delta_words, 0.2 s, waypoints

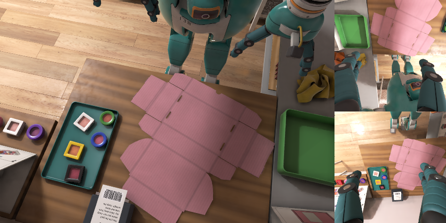R -105 440 462, 0 100 0, 96 0 -26, 126, tips 0 -75 146, 12 74 147, -12 74 147. L 218 443 311, 0 100 0, -96 0 26, 126, tips 0 75 145, 12 -74 147, -12 -74 147. Base. Camera 817, -1 92 39, 100 1 0

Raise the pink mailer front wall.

R up 1 tipaway 0 L up 1 tipaway 0 B498500500
